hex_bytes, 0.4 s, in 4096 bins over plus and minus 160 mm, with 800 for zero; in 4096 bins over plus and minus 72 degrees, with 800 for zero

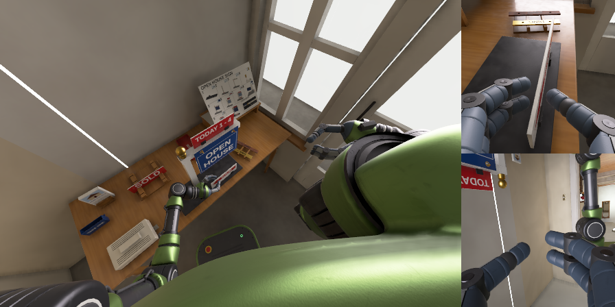R 232 344 244, -97 16 -16, 16 -1 -99, 16, tips 0 -17 145, 12 16 146, -12 16 146. L -85 843 338, 54 50 68, 76 7 -65, 17, tips 0 17 145, 12 -17 147, -12 -16 147. Base. Camera 1619, 0 85 53, 100 0 0

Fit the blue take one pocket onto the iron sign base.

800800800800800800DEC8008008008008008008008008009658346EA80C7EC7C0DA28008168038007F18008007E17FC800800800
